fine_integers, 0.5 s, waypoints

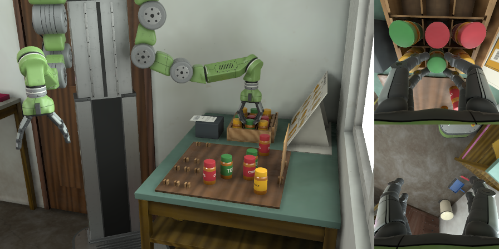R 462 -260 1021, 0 0 -100, 0 100 0, 126, tips 18 -74 147, 18 74 147, -18 74 147, -18 -74 147. L 172 606 892, 0 0 -100, 55 84 0, 28, tips 19 22 147, 18 -22 147, -18 -22 146, -18 22 146. Base. Camera 1774 -181 1502, -90 28 -33, 30 95 -2
46177,-25967,102130,-6,-31405,19,12610,1842,-7385,14667,1842,7366,14673,-1842,7366,14673,-1842,-7366,14673,17221,60642,89171,-8996,-30077,41,2764,1935,2175,14668,1842,-2188,14678,-1842,-2217,14645,-1842,2209,14640,0,0,0

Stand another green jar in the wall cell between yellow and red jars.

46180,-25963,102131,-5,-31413,3,12610,1842,-7381,14669,1842,7362,14675,-1842,7362,14675,-1842,-7362,14674,17267,60582,90307,-8995,-30080,39,3701,1818,2652,14666,1842,-2625,14678,-1842,-2673,14643,-1842,2666,14639,2,2,-1
